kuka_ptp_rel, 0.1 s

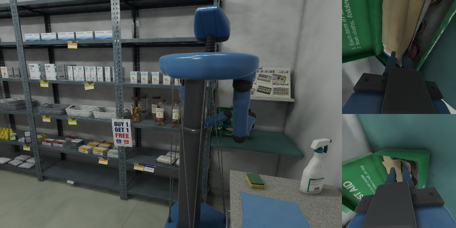R joints -8 5 107 14 -71 72, 584 -90 68, 59 32 -74, -66 -33 -67, 20. L joints -36 2 110 -39 -94 -34, 495 87 69, 56 38 -74, -66 -34 -67, 20. Torso joints 696. Base. Camera -1097 -694 594, 72 66 -23, 68 -74 2

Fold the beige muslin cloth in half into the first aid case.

R: PTP_REL {A1 0.00, A2 -0.04, A3 0.10, A4 0.00, A5 -0.07, A6 0.02}
L: PTP_REL {A1 -0.04, A2 0.08, A3 0.04, A4 -0.01, A5 -0.12, A6 -0.05}
L: GRIP(20.8)
